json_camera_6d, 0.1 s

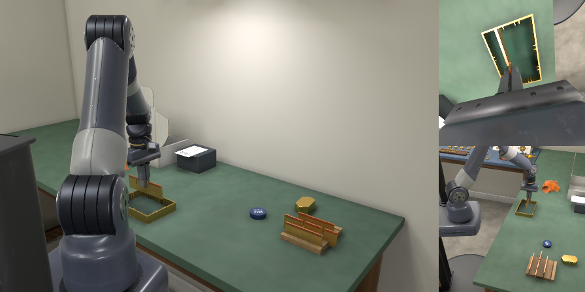R -235 116 1231, 4 95 30, -64 25 -72, 3. Base. Camera 1412, 0 -95 -32
{"arm": {"position": [-0.235, 0.116, 1.231], "rotation": [0.765, 0.163, -0.623, -0.643, 0.253, -0.723], "gripper": 0.003}, "base": [0.000, 0.000, 0.000]}

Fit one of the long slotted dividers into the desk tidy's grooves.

{"arm": {"position": [-0.234, 0.117, 1.230], "rotation": [0.765, 0.164, -0.623, -0.643, 0.253, -0.723], "gripper": 0.000}, "base": [0.000, 0.000, 0.000]}
